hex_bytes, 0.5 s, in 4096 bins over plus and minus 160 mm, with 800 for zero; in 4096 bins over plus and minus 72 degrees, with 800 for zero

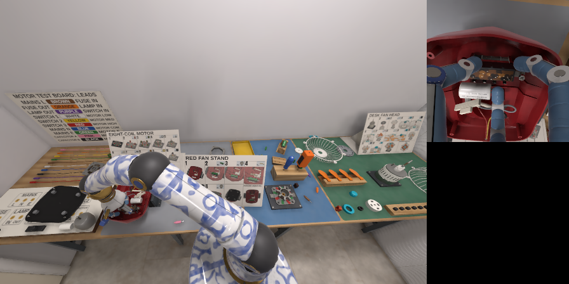R -429 715 254, 0 100 0, -93 0 37, 46, tips 0 -31 147, 27 16 147, -27 16 147. Base. Head -15 45. Camera 1612, 0 71 71, 100 0 0

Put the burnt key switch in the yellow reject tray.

808807889800800800ABE800800800800800800800800800800800800800800
